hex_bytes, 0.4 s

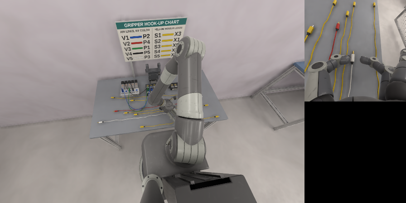R 204 860 432, 69 72 4, 19 -13 -97, 24, tips 0 -25 158, 30 125 156, 0 23 160, -30 125 157. Base. Camera 1762, 0 86 52, 100 0 0

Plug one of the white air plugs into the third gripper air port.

7777E58977B07F2834D71800800800800800800800800800800800800800800800
